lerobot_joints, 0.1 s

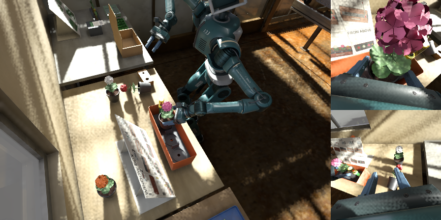R joints 127 22 -111 122 -125 43 86, 447 69 341, 63 55 -55, 66 -75 0, 46. L joints 112 119 -125 121 -89 33 -22, 383 443 151, 75 -25 -61, -31 -95 1, 89. Torso joints 408. Base. Camera 504 1056 1045, -11 -59 -80, -99 11 5
{"right_j1.pos": 127.4, "right_j2.pos": 21.9, "right_j3.pos": -111.4, "right_j4.pos": 121.7, "right_j5.pos": -125.1, "right_j6.pos": 42.8, "right_j7.pos": 85.7, "right_grip.pos": 42, "left_j1.pos": 112.2, "left_j2.pos": 118.7, "left_j3.pos": -124.5, "left_j4.pos": 120.8, "left_j5.pos": -88.7, "left_j6.pos": 32.7, "left_j7.pos": -22.4, "left_grip.pos": 81, "t1.pos": 408.2, "forward.pos": 0.0, "left.pos": 0.0, "turn_left.pos": 0.0}

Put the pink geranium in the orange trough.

{"right_j1.pos": 127.6, "right_j2.pos": 22.0, "right_j3.pos": -111.4, "right_j4.pos": 121.7, "right_j5.pos": -124.8, "right_j6.pos": 42.7, "right_j7.pos": 85.6, "right_grip.pos": 42, "left_j1.pos": 113.0, "left_j2.pos": 117.9, "left_j3.pos": -127.6, "left_j4.pos": 120.3, "left_j5.pos": -90.6, "left_j6.pos": 30.7, "left_j7.pos": -22.1, "left_grip.pos": 72, "t1.pos": 406.7, "forward.pos": 0.2, "left.pos": 0.3, "turn_left.pos": 0.0}
